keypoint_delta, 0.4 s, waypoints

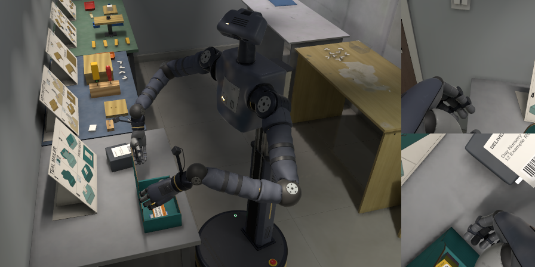R -298 1182 1430, 26 39 -88, -29 90 32, 51, tips 15 14 124, 21 79 125, 4 80 125, -12 80 122, -28 82 109. L -191 1006 1023, -43 75 50, 80 5 60, 24, tips 15 -27 124, 21 -67 125, 4 -67 125, -12 -67 122, -27 -69 109. Base. Camera 1327, 0 59 81, 100 1 0

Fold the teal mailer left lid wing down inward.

R501439497454490489514484492t500501500m500499500r500499500 L441576532551520486549525506t500500500i500500499m500501501r500500500l500500500 B500500500
